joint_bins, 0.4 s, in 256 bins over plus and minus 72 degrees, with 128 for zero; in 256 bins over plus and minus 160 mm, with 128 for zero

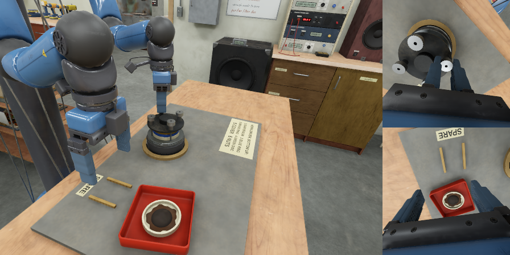R joints 25 10 103 0 -113 -16, 451 -386 1005, 0 0 -100, 16 99 0, 94. L joints -38 23 81 0 -104 59, 467 -88 987, 0 0 -100, -35 94 0, 23. Torso joints 825. Base. Camera 655 -673 1287, -12 84 -52, 98 18 7

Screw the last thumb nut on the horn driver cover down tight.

128 128 128 128 128 128 255 128 128 128 128 128 37 0 128 128 128 128
